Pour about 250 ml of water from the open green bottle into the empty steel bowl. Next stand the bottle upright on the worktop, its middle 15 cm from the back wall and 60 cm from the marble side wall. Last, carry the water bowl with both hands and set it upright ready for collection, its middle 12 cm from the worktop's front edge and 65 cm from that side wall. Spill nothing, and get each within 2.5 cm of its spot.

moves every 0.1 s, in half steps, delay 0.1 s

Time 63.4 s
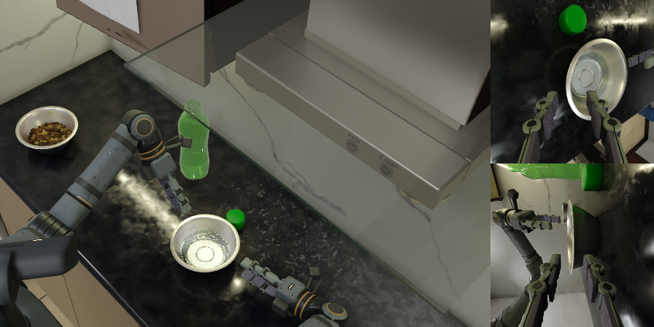C548 R519821453422511562508599493031e517771367 L476810494542585468551449431040e406788450

hold
hold
R492496498 L502504494
R486498500 L504512494
R478500506 L508524490
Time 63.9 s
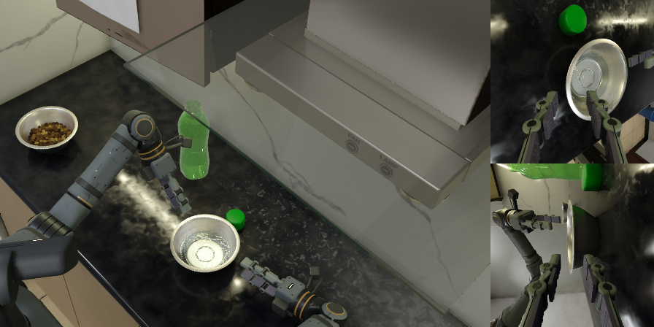C548 R519821454422510562508599493031e517771367 L476811493542585468551449431040e406789449

R472500510500500500497 L510534488500500500488
R468500516 L516542484
R468500518 L518544482
R470500514 L518540484
R476498510 L514530484
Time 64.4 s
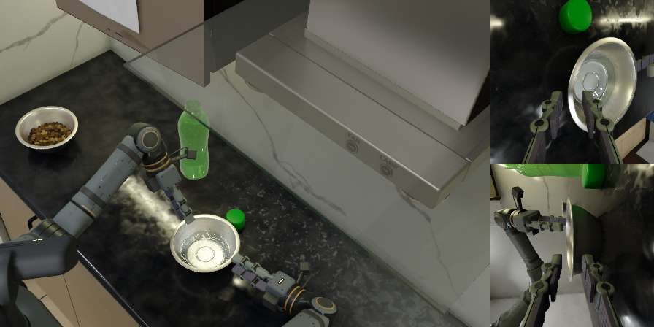C548 R513822458422511561508599493028e514772369 L479820491542585467551448431028e408792446

R482498504 L510520488
R488496502 L506510492
L502504496
L500500496
hold
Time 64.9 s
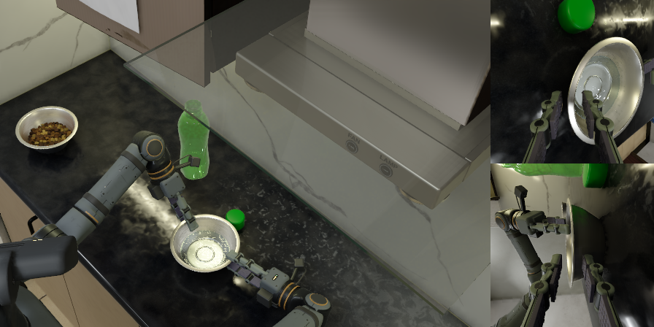C548 R511822459422511561508599493028e513772370 L481823490542585467551448431028e409793445

R496494494502500500472 L500496496500500500472
hold
hold
hold
hold
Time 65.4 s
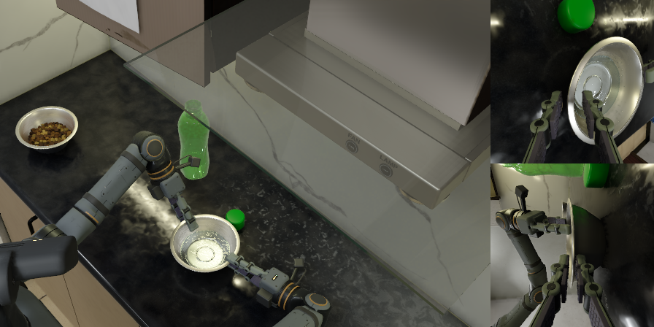C548 R511822459422510562508599494003e513772370 L481823490542585467551448431026e409793445

hold
hold
hold
hold
hold
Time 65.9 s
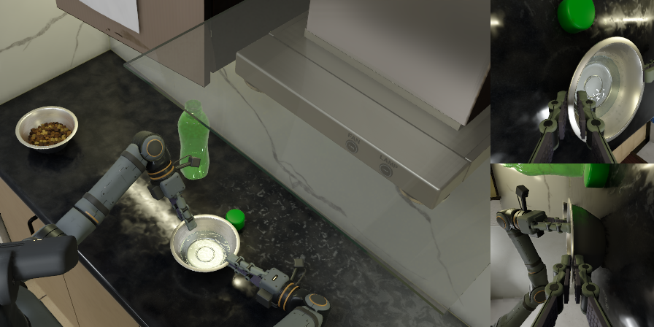C548 R511822459422510562508600494003e512773370 L481823490542585467551448431012e409793445

hold
hold
hold
hold
hold
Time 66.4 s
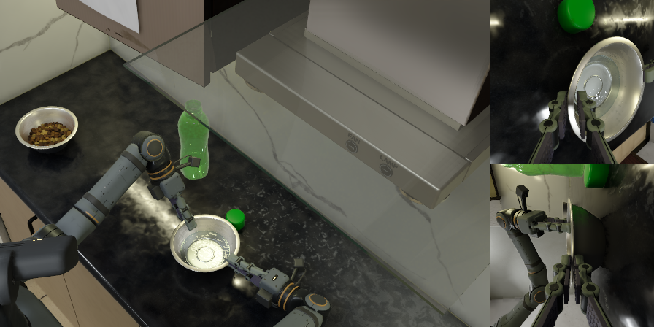C548 R511822459422510562508600494003e512773370 L481823490542585467551448431012e409793445

R498492494 L498494498
R498488494 L498490496500498500500
R498482496498498498500 L496482496500496500500
R498476496498496500500 L494476496
R494472498500494500500 L488472496502494500500
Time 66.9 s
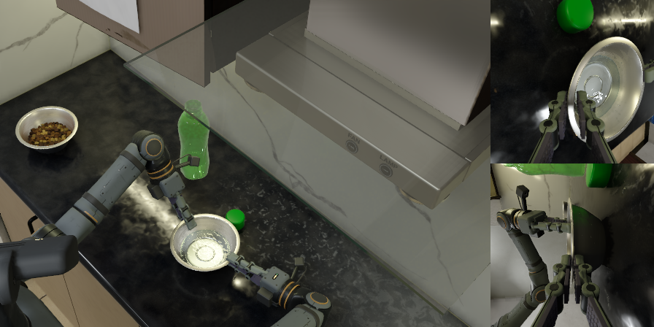C548 R511821460421510561508599494003e513770370 L481822489542585467552448432012e408793445

R486472500500494500500 L482472496502492502500
R476472502500492500500 L470472498502490500500
R468474506498490498500 L460474498500490500500
R456480508498490498500 L446482502500488500500
R446484510500490500500 L438486502500488502500
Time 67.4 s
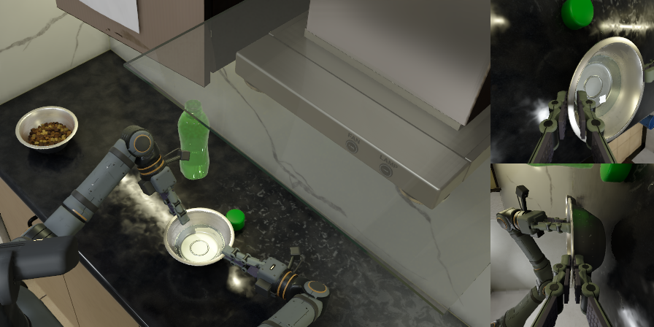C548 R507816461418510556509599495003e512769372 L475816489544585470556448435012e402794445

R438490510500490500500 L430490502500490502500
R434494512500490500500 L426492502500488502500
R432494512500490500500 L424496502500490500500
R430494512500490498500 L422494504500490500500
R428496512500490498500 L422494504500490502500
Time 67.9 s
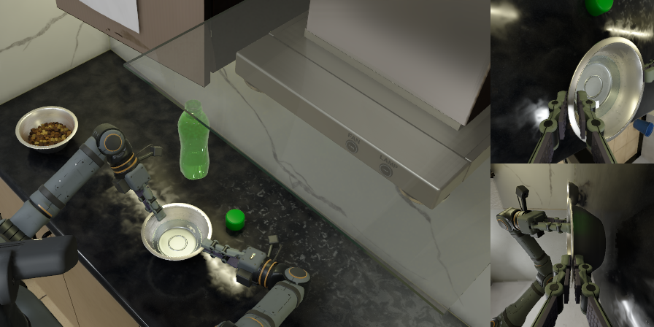C548 R494815465413510549509600495003e507768376 L460816491547585474561448440012e384792447

R428496510500492500500 L422494504500492502500
R430498508498492500500 L426498504500492502500
R434498508500494498500 L430498504500494500500
R442502506498494498500 L440502504500494502500
R450508502 L448506502
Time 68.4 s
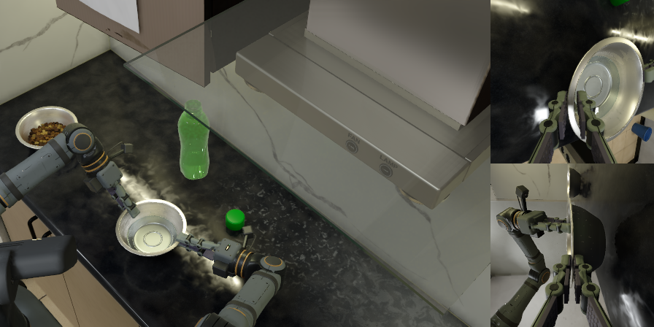C548 R478815469411510543509599496003e500768380 L442816493548585477564448444012e358778447

R460514500 L460512502500498502500
R468516496500500498500 L470516502
R478520494500502498500 L482518500500502500500
R486518492500504498500 L492518500500504500500
R494518490 L498518498
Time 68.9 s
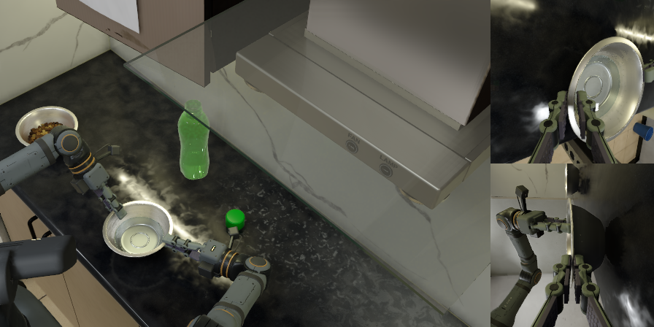C548 R471819470411510544509600496003e497771380 L436820494548585476564448443012e353774447

R498512492500502498500 L502514498
R498508492 L500508498
L500502498500500500500
hold
R498496492500500498500
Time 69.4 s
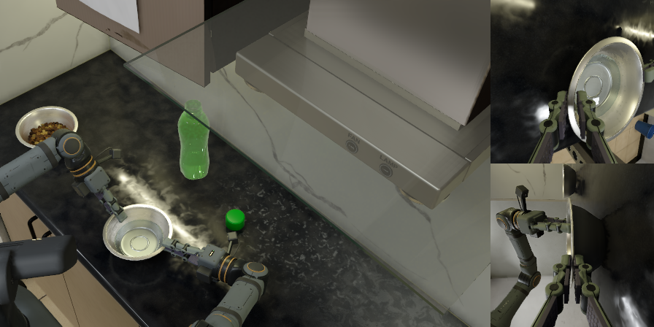C548 R471822470411510545509600496003e496774379 L436823494547585476563448442012e355776446

hold
hold
hold
R496496494500500500518 L498496496500498500514
hold
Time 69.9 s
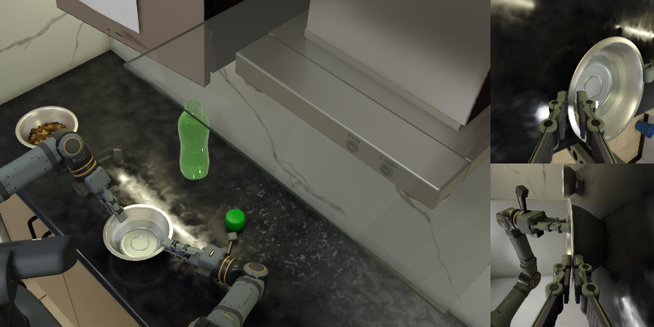C548 R471822470412510546509600496003e497772379 L436823494547585476563448442013e355777446

L498498496
hold
hold
R500496494
hold
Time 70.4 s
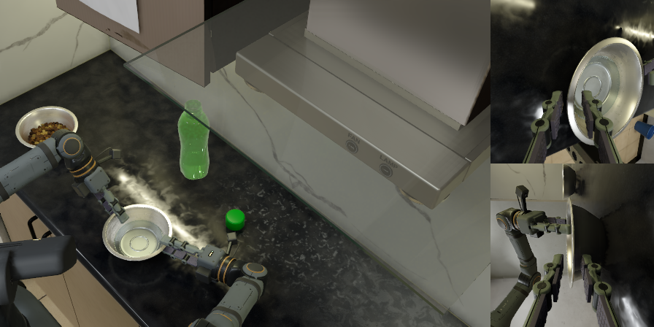C548 R471822470412510546509600495024e496773379 L436823494547585476564448443026e355776446

R504494492 L496496498
R508494490 L492496500
R516494488 L484496504
R522494486500500500506 L480498506
R532490482 L474498508
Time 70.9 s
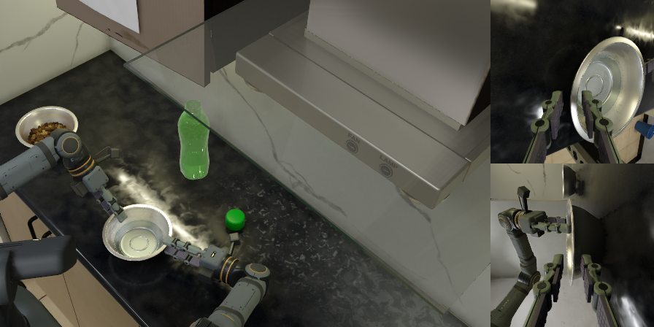C548 R473822469412510546509599495024e498772379 L434823495548585476564448443027e354775446

R540486480500500500511 L470498510
R546482480 L468498510
R548478480500500500510 L468496512
R552474480 L474496508
R552472480 L478494506502500502503
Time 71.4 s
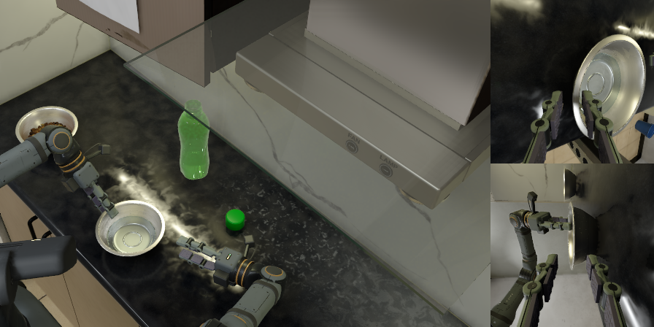C548 R483819466412510546509599495040e502770378 L428823498548585476564448443026e351770447

R548472480 L484486502
R542474482 L488472504500500500514
R530480484 L492452508
R520486486 L498436516
R508490490 L506426522
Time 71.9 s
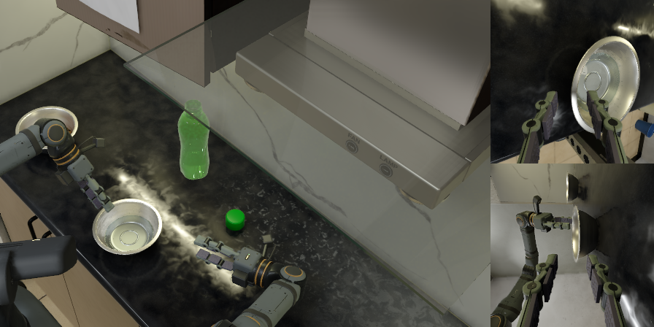C548 R493815463412510546509599495040e507768376 L425816500547585476564448443041e349764449

L514424524
L514438520
L512454514
L508474506
hold
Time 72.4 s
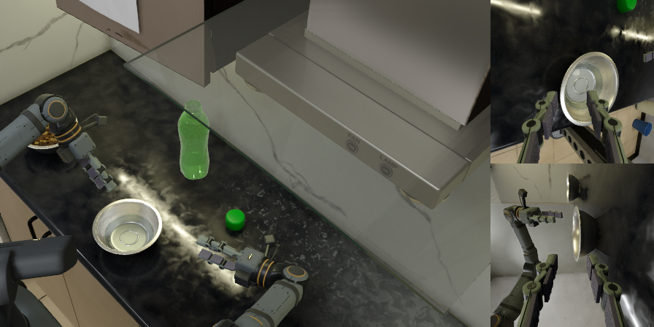C548 R493814463412510546509599495040e507768376 L428804505547585476564448443041e356768452

hold
hold
hold
hold
hold
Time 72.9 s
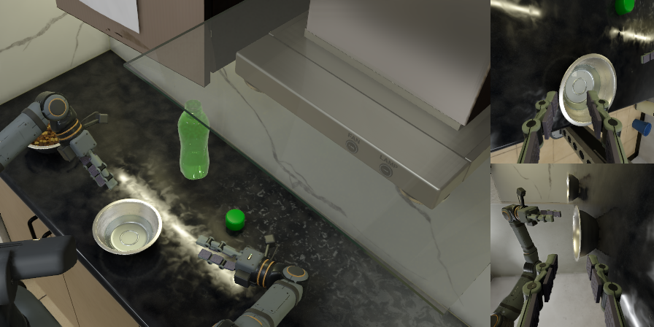C548 R493814463412510546509599495040e507768376 L428804505547585476564448443041e356768452

hold
hold
hold
hold
hold
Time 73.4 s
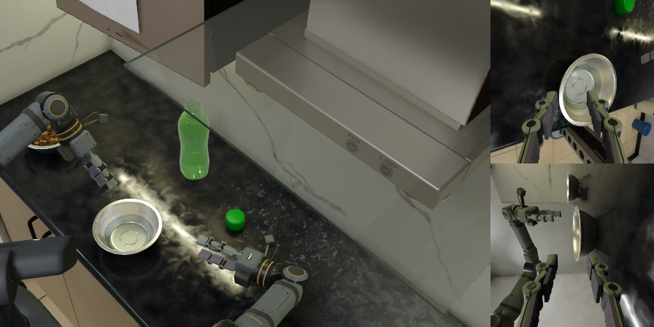C548 R493814463412510546509599495040e507768376 L428804505547585476564448443041e356768452

hold
hold
hold
hold
hold
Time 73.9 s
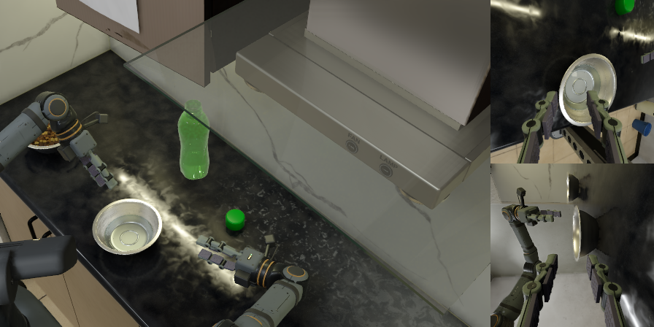C548 R493814463412510546509599495040e507768376 L428804505547585476564448443041e356768452

hold
hold
hold
hold
hold
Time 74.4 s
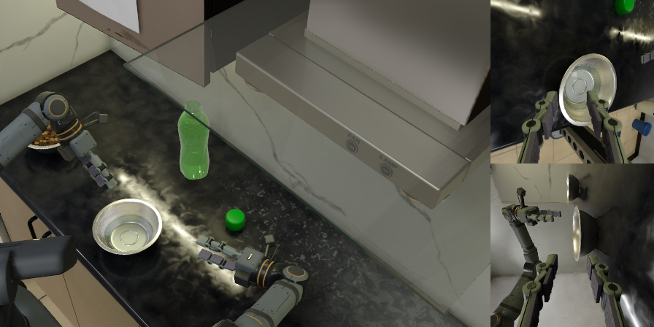C548 R493814463412510546509599495040e507768376 L428804505547585476564448443041e356768452

done
